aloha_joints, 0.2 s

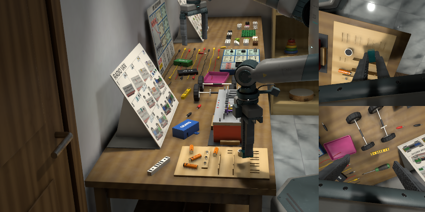R joints 115 52 -102 104 107 -95 105, 573 -320 259, 0 0 -100, 82 58 0, 128. L joints 97 62 -105 96 92 -80 35, 599 443 68, 0 0 -100, -2 100 0, 19. Torso joints 609. Base. Camera 1076 1739 760, -14 -92 -36, -98 18 -6
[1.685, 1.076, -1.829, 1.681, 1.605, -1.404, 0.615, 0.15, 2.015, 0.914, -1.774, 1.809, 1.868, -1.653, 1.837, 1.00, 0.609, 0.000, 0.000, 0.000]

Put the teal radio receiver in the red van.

[1.754, 1.035, -1.813, 1.784, 1.643, -1.466, 0.704, 0.00, 2.015, 0.914, -1.775, 1.808, 1.867, -1.653, 1.836, 1.00, 0.609, 0.000, 0.000, 0.000]
